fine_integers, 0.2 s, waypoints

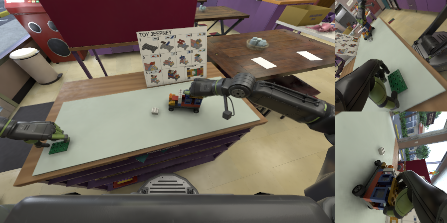R 506 -129 91, 63 3 -78, 8 99 10, 19, tips 17 23 106, 17 70 108, 7 45 63, -10 43 56, -22 42 51. L 275 458 24, 0 -1 -100, -26 97 -1, 34, tips 15 -13 110, 15 -81 111, 6 -44 74, -10 -41 66, -21 -39 59. Base. Head 0 52. Camera 95 1 477, 62 0 -79, 0 -100 0
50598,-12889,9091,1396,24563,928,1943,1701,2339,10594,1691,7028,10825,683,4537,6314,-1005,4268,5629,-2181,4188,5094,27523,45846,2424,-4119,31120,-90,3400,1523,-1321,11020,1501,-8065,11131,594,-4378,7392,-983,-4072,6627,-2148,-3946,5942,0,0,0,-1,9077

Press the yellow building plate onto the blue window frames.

50814,-12784,9050,1171,24492,995,470,1701,2841,10482,1791,6429,10525,675,4510,6270,-1016,4285,5614,-2147,4189,5082,27540,45841,2418,-4123,31117,-110,3398,1528,-1300,11024,1498,-8133,11093,571,-4384,7327,-986,-4074,6586,-2123,-3943,5911,-3,-1,0,-3,9075
